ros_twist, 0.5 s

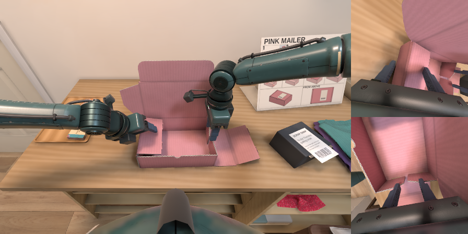R 473 -120 80, 2 0 -100, 100 4 2, 48. L 468 109 75, 48 -33 -81, 3 -92 40, 72. Base. Head 0 45. Camera 110 0 504, 71 0 -70, 0 -100 0

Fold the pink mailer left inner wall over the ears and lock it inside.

right_twist: {linear: {x: 0.000, y: 0.000, z: 0.000}, angular: {x: 0.00, y: 0.00, z: 0.00}}
right_gripper: {position: 0.049}
left_twist: {linear: {x: -0.002, y: 0.000, z: -0.066}, angular: {x: 0.60, y: -0.12, z: 0.04}}
left_gripper: {position: 0.035}
cmd_vel: {linear: {x: 0.000, y: 0.000}, angular: {z: 0.000}}
head: {pan: 0.00, tilt: 0.00}
